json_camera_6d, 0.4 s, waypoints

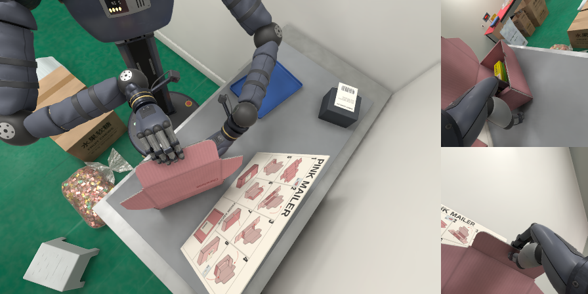R -102 18 515, 41 86 29, 27 19 -94, 0, tips 15 39 124, 21 53 126, 4 53 124, -13 52 123, -28 55 110. L -33 29 778, -3 46 89, 87 -42 25, 35, tips 15 -22 124, 21 -72 125, 4 -72 125, -12 -73 121, -28 -75 109. Camera 1617, 7 -34 -94
{"right": {"position": [-0.102, 0.018, 0.515], "rotation": [0.870, -0.468, 0.153, 0.267, 0.188, -0.945], "gripper": 0.000, "thumb": [0.015, 0.039, 0.124], "index": [0.021, 0.053, 0.126], "middle": [0.004, 0.053, 0.124], "ring": [-0.013, 0.052, 0.123], "little": [-0.028, 0.055, 0.110]}, "left": {"position": [-0.033, 0.029, 0.778], "rotation": [-0.487, -0.780, 0.392, 0.873, -0.419, 0.251], "gripper": 0.035, "thumb": [0.015, -0.022, 0.124], "index": [0.021, -0.072, 0.125], "middle": [0.004, -0.072, 0.125], "ring": [-0.012, -0.073, 0.121], "little": [-0.028, -0.075, 0.109]}}

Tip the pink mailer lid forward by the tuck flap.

{"right": {"position": [-0.103, 0.039, 0.557], "rotation": [0.859, -0.471, 0.198, 0.166, -0.108, -0.980], "gripper": 0.000, "thumb": [0.016, 0.052, 0.119], "index": [0.020, 0.044, 0.123], "middle": [0.004, 0.051, 0.124], "ring": [-0.012, 0.046, 0.120], "little": [-0.027, 0.051, 0.109]}, "left": {"position": [-0.034, 0.035, 0.793], "rotation": [-0.486, -0.787, 0.379, 0.874, -0.430, 0.227], "gripper": 0.043, "thumb": [0.016, -0.022, 0.124], "index": [0.022, -0.087, 0.126], "middle": [0.004, -0.073, 0.125], "ring": [-0.012, -0.074, 0.121], "little": [-0.028, -0.076, 0.109]}}
